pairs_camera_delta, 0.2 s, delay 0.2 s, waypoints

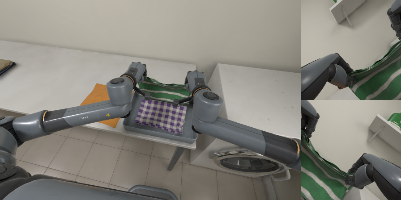R 170 -70 592, 5 9 99, 8 -99 9, 1, tips 16 35 125, 24 52 125, 6 52 125, -13 47 121. L -35 -110 619, 13 10 99, -23 97 -6, 0, tips 16 -36 125, 24 -52 125, 6 -53 127, -13 -48 121. Base. Head 9 52. Camera 1464, 0 -62 -78

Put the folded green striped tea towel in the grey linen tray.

R: position x=+3 y=-5 z=+12 rotation rx=+6.0 ry=+0.4 rz=-0.3 grip=-1 thumb thumb_x=+1 thumb_y=+15 thumb_z=-4 index index_x=-1 index_y=-8 index_z=-3 middle middle_x=+0 middle_y=-4 middle_z=-2 ring ring_x=+0 ring_y=+0 ring_z=+0 | L: position x=+2 y=-4 z=+13 rotation rx=+5.5 ry=+1.5 rz=-0.5 grip=-1 thumb thumb_x=+4 thumb_y=-23 thumb_z=-8 index index_x=-1 index_y=+14 index_z=-6 middle middle_x=+0 middle_y=+9 middle_z=-5 ring ring_x=+0 ring_y=+0 ring_z=+0 | base forward=+0 left=+0 turn_left=+0.1
